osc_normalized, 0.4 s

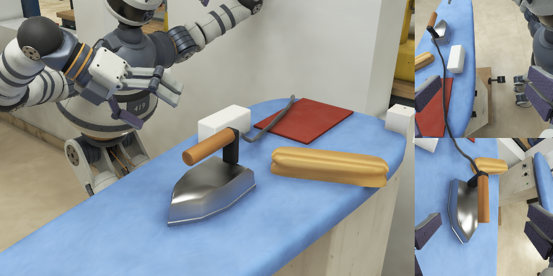R 547 -347 182, 50 61 -62, 77 0 63, 120. L 266 162 274, 13 -74 -66, -98 -1 -19, 120. Camera 1119 -880 514, -59 68 -44, 76 65 -1

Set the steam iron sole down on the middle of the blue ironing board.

done
